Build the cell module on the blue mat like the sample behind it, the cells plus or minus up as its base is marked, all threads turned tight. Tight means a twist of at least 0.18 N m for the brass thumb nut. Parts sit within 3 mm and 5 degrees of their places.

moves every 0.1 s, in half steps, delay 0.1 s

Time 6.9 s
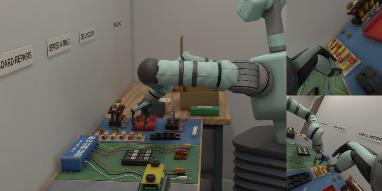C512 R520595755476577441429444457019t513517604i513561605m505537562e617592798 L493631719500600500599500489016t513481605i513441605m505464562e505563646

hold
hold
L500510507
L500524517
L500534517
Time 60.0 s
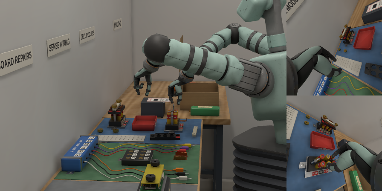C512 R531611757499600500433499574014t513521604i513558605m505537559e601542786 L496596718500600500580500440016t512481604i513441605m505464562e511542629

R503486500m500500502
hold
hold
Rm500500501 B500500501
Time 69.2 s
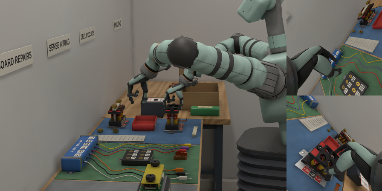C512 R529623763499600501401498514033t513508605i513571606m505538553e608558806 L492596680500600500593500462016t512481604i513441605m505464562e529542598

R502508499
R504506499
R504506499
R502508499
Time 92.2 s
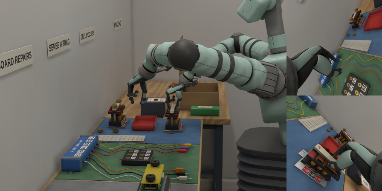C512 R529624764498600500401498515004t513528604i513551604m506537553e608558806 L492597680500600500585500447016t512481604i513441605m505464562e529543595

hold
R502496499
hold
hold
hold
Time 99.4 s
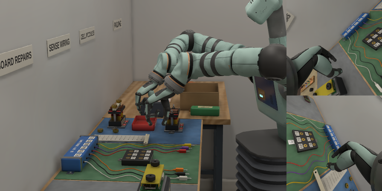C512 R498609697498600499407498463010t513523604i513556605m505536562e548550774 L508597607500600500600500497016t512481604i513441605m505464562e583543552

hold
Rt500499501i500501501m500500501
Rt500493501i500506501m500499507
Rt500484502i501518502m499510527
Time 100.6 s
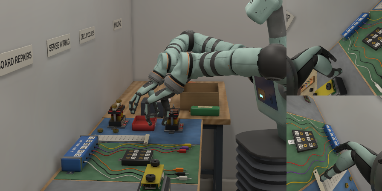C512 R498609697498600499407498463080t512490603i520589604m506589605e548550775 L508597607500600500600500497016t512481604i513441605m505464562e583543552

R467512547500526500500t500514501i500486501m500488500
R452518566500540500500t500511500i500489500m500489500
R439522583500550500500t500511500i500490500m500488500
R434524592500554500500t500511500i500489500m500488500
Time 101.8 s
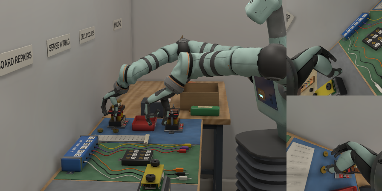C512 R459625748500600499422501563037t513514605i520564606m505564605e542560769 L508597607500600500600500497016t512481604i513441605m505464562e583543552

R474534519501530502500
R491518504
hold
R504496499501500502500
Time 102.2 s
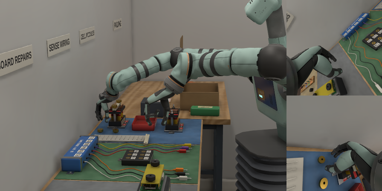C512 R452632754501600499439501579037t513514605i520564606m505564605e536567759 L508597607500600500600500497016t512481604i513441605m505464562e583543552

hold
R499502498
R492514496
R487526492
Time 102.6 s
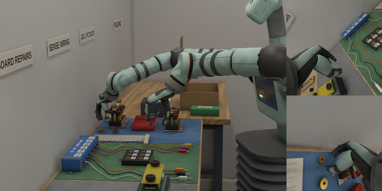C512 R452632754500600500439500579037t513514605i520564606m505564605e536568759 L508597607500600500600500497016t512481604i513441605m505464562e583543552

R487536492
R491538494501502502500t500504500i500496500m500496500
R499532498t500504499i500497499m500498499
R503520500t500501500i500498500m500499500
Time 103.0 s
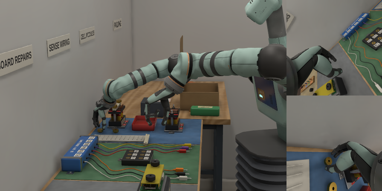C512 R449641753500600500439500579035t513515605i520563606m505563605e534575752 L508597607500600500600500497016t512481604i513441605m505464562e583543552

R504508499t500505500i500495500m500495500
Rm500496500
Ri500494500m500495500
Rt500503500i500498500
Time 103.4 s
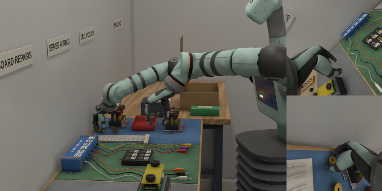C512 R449643753500600500439500580026t513519605i520558606m505559605e533577751 L508597607500600500600500497016t512481604i513441605m505464562e583543552

Rt500507498i500497499m500497499
Rt501512497i499494498m500495498
Rt501515496i499493498m500494498
R504490502500498500500
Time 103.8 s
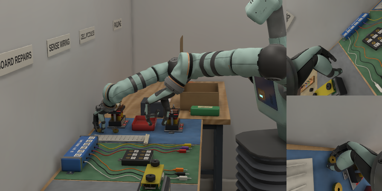C512 R448644753500600500439500580019t512523604i520554605m505555604e533577751 L508597607500600500600500497016t512481604i513441605m505464562e583543552

R506470498i499493498
R512452483500492500500t501509498i499494499m500496499
R531446457500478500500t501507498i499495499m500497499
R546448434500466500500t502508498i499494499m500496499e515446541
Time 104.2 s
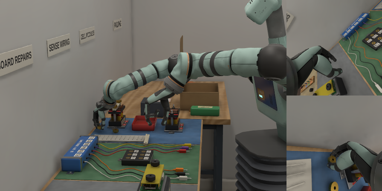C512 R450637750500600500435500576018t512524604i520554605m506555605e535570757 L508597607500600500600500497016t512481604i513441605m505464562e583543552

R552450419500458500500t502510497i499494498
R556448411499454498500t502512497i499493498m499495498
R558448410500452497500
R559450409499452498500t501512497
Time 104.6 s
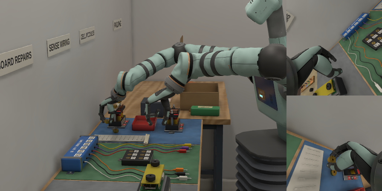C512 R460628734499600501417499555018t513524604i520554605m505555605e539561763 L508597607500600500600500497016t512481604i513441605m505464562e583543552

R558448407499452498500
R556448408499452498500
R556450408499452498500e501472492
R558450410499452498500
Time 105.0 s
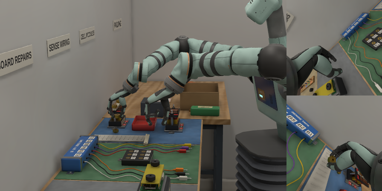C512 R472617714499600501402499522018t513524604i520554605m505554604e541555766 L508597607500600500600500497016t512481604i513441605m505464562e583543552

R559448409499452498500
R558450410499454498500
R551452415500456500500
R546458424500460500500
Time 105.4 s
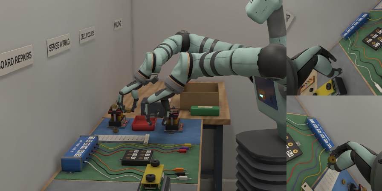C512 R484607695499600501401499487018t512524604i520554605m505554604e541550764 L508597607500600500600500497016t512481604i513441605m505464562e583543552

R539466441499468498500
R529474459499478498500t501511497
R514484479499488498500t500507498i499495498m501497499
hold
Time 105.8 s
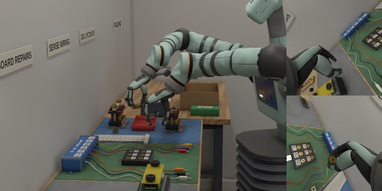C512 R492600681499600501407500463018t512524604i520554605m505554604e540547760 L508597606500600500600500497016t512481604i513441605m505464562e583543552

hold
Rt501508498i500496499m500498499
hold
hold
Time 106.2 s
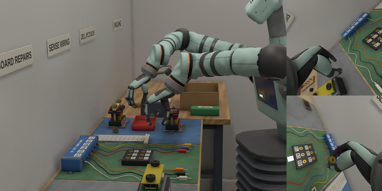C512 R492599680500600500408500461019t512523604i520554605m506554605e540547760 L508597607500600500600500497016t512481604i513441605m505464562e583543552

B499497495
B497489484
B495480470
B492472457
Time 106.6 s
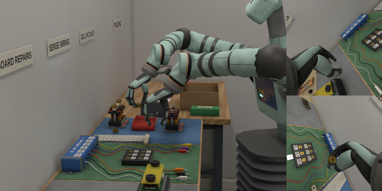C512 R493599684500600501407500463019t512523604i520554605m506555604e542547764 L507597610500600501600500495016t512481604i513441605m505464562e581543555

B489464446
R505496506 B487458437
B486455431
B485454428
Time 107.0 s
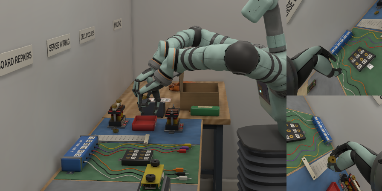C512 R499600724500600500402500479019t512523604i520554605m506555604e561547794 L501597648500600500598500479016t512481604i513441605m505464562e566543581

B485454429
B486457433
B488461439
B490467449
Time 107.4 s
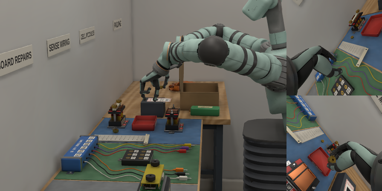C512 R518599773500600500400500500019t512523604i520554605m506555604e592547827 L504597699500600500591500458016t512481604i513441605m505464562e552543619

B492474461
B495482474
B498492488
Rt502508498i499495499m500496499
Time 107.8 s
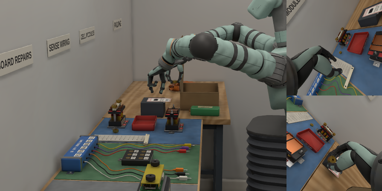C512 R534599800500600500401500513019t512523604i520554605m506555604e614547844 L511596728500600499585500447016t512481604i513441605m505464562e548543642

hold
hold
hold
hold
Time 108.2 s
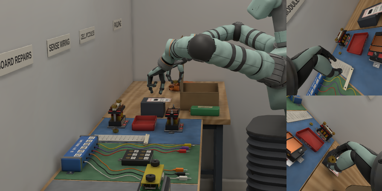C512 R534600799500600500401500513018t513523604i520554605m506554605e615547844 L510597727500600500585500447016t512481604i513441605m505464562e548543643

hold
hold
hold
Li500499501
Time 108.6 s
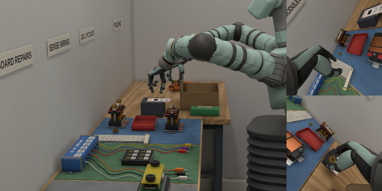C512 R534599800500600500401500513018t513523604i520554605m506554605e615547844 L511597728500600500585500447016t512481604i513441605m505464562e548543643

Lt500505502i500493502m499499507
Lt500515502i501484502m499494523
Lt500524500i503477499m499472538
Lt501524498i506479498m501452535
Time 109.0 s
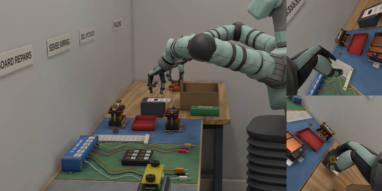C512 R534599799500600500401500513018t513523604i520554605m506554605e615547844 L510597728500600500585500447025t512486606i513433607m504464571e548543643

Li505486497m501459520
Li504493499m501470505
Lt500503499
hold
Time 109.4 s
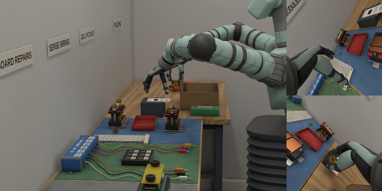C512 R534599799500600500401500513018t513523604i520554605m506554605e615547844 L510597728500600500585500447080t513509604i519411604m505417606e548543643

L498500501t500493501i500503501m500503499
L483510508500494500500t500487501i500507500m500511499
L464524515500488500500t500485501i500511500m500511500
L442538523500484500500t500488500i500510500m500512500
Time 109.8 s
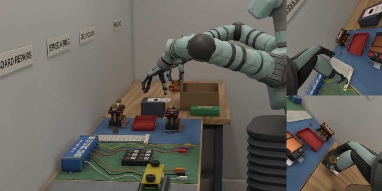C512 R534599799500600500401500513018t513523604i520554605m506554605e615547844 L509598729500600500586500448075t513504604i520415606m505416605e547544644

L426548528501482502500t500489500i500510500m500512501
L417556532500478503500t500494500i500512500m500512500
L412560533500476503500t500493500i500511500m500505500
L411560534501476502500i500504500m500505500
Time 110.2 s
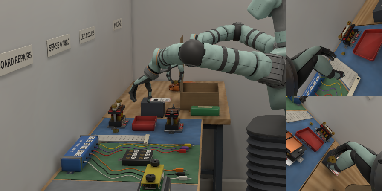C512 R534599799500600500401500513018t513523604i520554605m506554605e615547844 L493609735501600499592499461047t513490605i520430606m505431606e540550657

L413560534501476502500i500503500m500503500
L419558532501478504500t500497499m500503499
L433556530501480504500t500499500m500501500e495554594
L456552525501482502500t500497500i500503500m500503500e502544583
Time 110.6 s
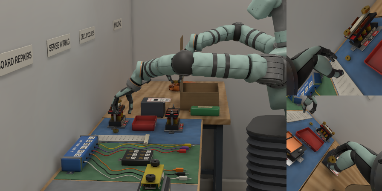C512 R534599800500600500401500513018t513523604i520554605m506554605e615547844 L473623742501600499597499477037t513486604i520436606m505436605e536562675

L479542518500486503500t499500500i500500499m500500501e505540561
L493520510
Lt500501500i500499500m500499500
L503498498501500502500
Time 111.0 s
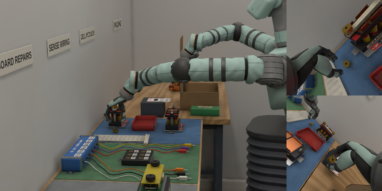C512 R534600800500600500401500513018t513523604i520554605m506554605e615547844 L466632747501600499599499487035t513484604i520437605m505437606e536569687

hold
L503500500
L500512507
L498526514501500502500
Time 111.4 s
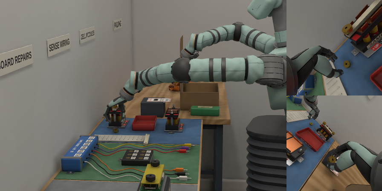C512 R534599799500600500401500513018t513523604i520554605m506554605e615547844 L466633747500600500599500487036t513485604i520436605m505436605e537570689

L499536516
L500538510t500497500i500503500m500504500
L502532503i500502500m500502500
L503520500t500492499i500504499m500504499
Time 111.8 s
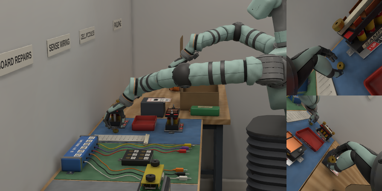C512 R534600800500600500401500513018t513523604i520554605m506554605e615547844 L465640750500600500599500487035t513484604i520437605m505437605e538576693

L504510499t500496500i500504500m500505500
Lt500496500i500504500m500505500
Lt500497500i500503500m500505500
Lt500497500i500504500
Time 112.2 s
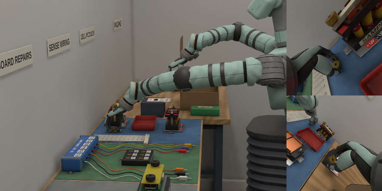C512 R534599800500600500401500513018t513523604i520554605m506554605e615547844 L465644751500600500599501487024t513479604i520442605m505443605e538578695

Li500501500
Lt501493498i500503499m500503498
Lt501488497i500505499m500505498
R502496496500498500500 L503492498t501488497m500506498
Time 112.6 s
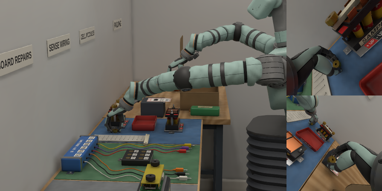C512 R534599800500600500401500513018t513523604i520554605m506554605e615547844 L465644751500600500599500487019t513477604i520444605m505445605e538578695

R500496490500486500500 L508470497i499506499
R500496483500474500500 L522450499500498500500t501489497m500507498
R499496476500462500500 L554448499500494500500t501488497i499507498
R499498468500452500500 L586450498502490499500e491440457
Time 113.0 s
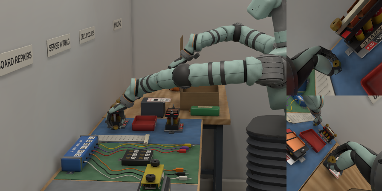C512 R534599798501600500400500503018t513523604i520554605m506554605e615548844 L467639751499600500599501488018t513476604i520445605m506446605e537574692

R497500465498444501500 L603450498502488499500e495438464
R497502465498442501500 L612452499499486498500e503440473
R498504467500442500500t500509498i499494498 L614452500499486498500
R496506468500440500500t500511497i499493498m499496498 L616452501499486498500
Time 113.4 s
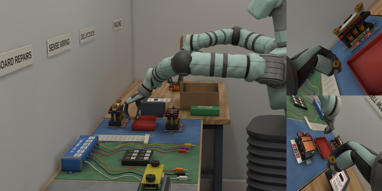C512 R533600791500600500407500463018t513523604i520554605m506554605e613553844 L488629750499600501600501497017t513476604i520445605m506446605e536560682

R497508470498440501500t500512497m499495498 L614452500499486498500
R497512472500440503500t501512497 L612454499499486498500
R497518472501440502500i499493498 L604458500498486497500
R498522474500440500500t502512497 L590468500498488497500
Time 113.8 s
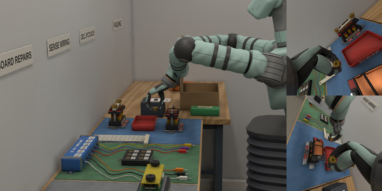C512 R531603783500600500437500422018t512523604i520554605m505554604e605564840 L515618750498600501600501508017t513476604i520445605m506446605e539545682

R499524478500440500500 L563494501499490498500
R500528480500442500500 L537514500499492498500
R498530481500442500500 L517512500
R498530484501442502500
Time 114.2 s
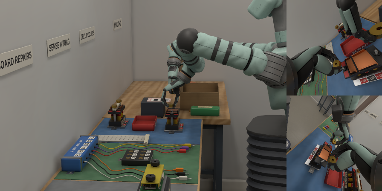C512 R531610779501600500478500402018t512523604i520554605m505554604e597572832 L527618750499600500599501515017t513476604i520445605m506446605e541542687

R500526487500446503500
R503524490501454502500
R502518496501464502500
R502512499500474500500
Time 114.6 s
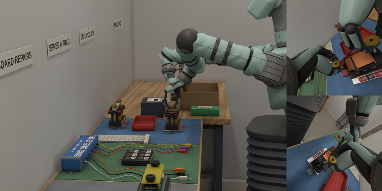C512 R530616776500600500513500401018t512523604i520554605m505554604e592575824 L527618750499600500599501515017t513476604i520445605m506446605e541542687

Rt502510498i499494498m500496499
R504498499t502508498m500497499
R504496499503500500500
R503496500i499495499
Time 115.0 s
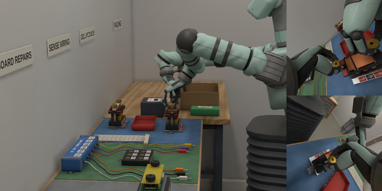C512 R530618776500600500525500403018t512523604i520554605m505554604e590576821 L527618751500600500599500515017t513476604i520445605m506446605e541542687

R503496500500500500500t501509498
hold
hold
hold
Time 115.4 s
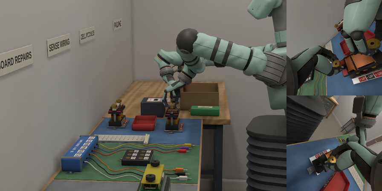C512 R530617776500600500525500403018t513523604i520554605m505554604e590576821 L527618750500600500599500515017t513476604i520445605m506446605e541542687

L502496499
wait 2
R504500499 L503500498
R506504501 L503504498
R504506499 L503506498
R504506499 L503506500
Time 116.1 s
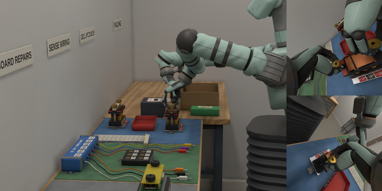C512 R530619777500600500525500403018t513523604i520554605m505554604e591577821 L527619750499600500599500515017t513476604i520445605m506446605e540543687

R504506499 L503506500
R503506500 L502504499
R502502499 Lt501488497i499505499m499504499
Rt501509498i499493498 L502500499t501489497
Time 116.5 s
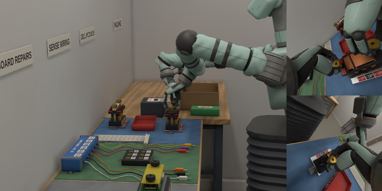C512 R531620776500600500525500403018t512523604i520554605m505554604e591578821 L527620750499600500599500515017t513476604i520446605m506447605e540544687

Rt501511498m500496499
Rt501512497i499492497m500495498
R503500500500508500500 L502500499500508500500t501490498i499505499
R501498502501548502500e525498544 L502498499499548498500m500503499
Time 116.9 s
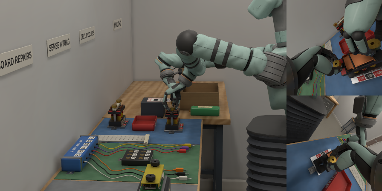C512 R531620776500600500524500403018t512523604i520554605m505554604e591578821 L527620750499600500599501514017t513476604i520445605m505447605e540544687

R501498502503592500500i499493498m500496499 L502496499499592498500t500491498e485536409
R501498502500614500500 L502496499502612499500t500492498i500504499
R502498503498616501500t502512497i498491498m500495499 L502498499502616499500t499493498m500502499
R503498500498610501500 L502498499501612502500t499495499i500503499
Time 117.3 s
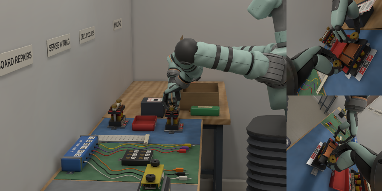C512 R530620777500600501448501415017t511524604i521554605m505554605e602573837 L527620750501600499580499440018t514476604i520444606m505446605e538552666

R503498500498604501500 L502498499501606502500t499496499
R503498500498598501500t502509498i498493498m500496499 L502498499502600499500i499505499
R503498500498592501500t502507499i499494498m500497499 L500496500503594500500t500494498m500504499
R503498500500592500500t501505499i499496499m500498499 L500498500503592500500t500496499i499504499m500503499e492558499
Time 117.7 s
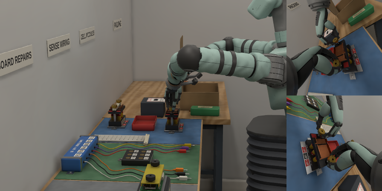C512 R530620776500600500404500473018t512524604i520554605m505554605e602563837 L527620750500600499516499401018t513475604i520444606m505446605e539555658

R503498500500602500500t500502500i500499500m500499500 L500498500500602500500t500499500i500501500m500501500
R502498499501590502500t499500500i500501500m500501500 L503498500502590499500t500501500i500499500m500499500
R502498499501508502500t499499500 L504498499502508499500t500502500i500499500m500498500
R504498499500428500500t500499500i500502500m500502500 L503498498500428500500t500502500i500498500m500497500
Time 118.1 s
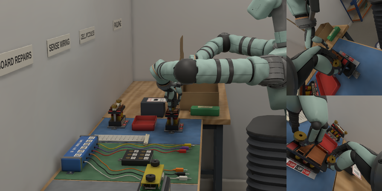C512 R530620776500600500402500519021t510522605i520555605m505555605e597559831 L526620750500600500471500404021t513477604i520442606m505444605e537565660

R506496501500402500500t501499499i500503500m500503500 L506494501501404502500t500503500i500498500m500497500
R504496502498404501500t501496500i500506500m500505500 L506494501501406502500t500504500i500496500m500496500
R503496500497406500500m500505500 L504496499500408500500i500497500
R500496500497402500500t501497500m500504500 L503498500502404499500t500503500i500499500
